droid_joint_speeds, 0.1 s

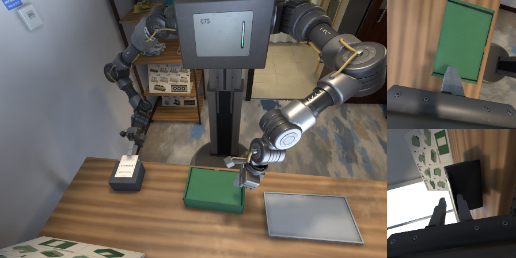R joints -7 55 -58 104 54 -5 -47, 446 -392 80, 99 9 -14, -14 -1 -99, 24. L joints 92 18 -116 84 -46 12 -111, 571 82 144, 0 -34 -94, -100 1 0, 0. Torso joints 847. Base. Camera 948 57 817, -67 -18 -72, -16 98 -10

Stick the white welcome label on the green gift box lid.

[0.01, 0.00, 0.00, -0.01, -0.01, 0.01, 0.01, 1.00, 0.00, 0.00, 0.00, 0.00, 0.00, 0.00, 0.00, 1.00, 0.000, 0.000, 0.000, 0.00]
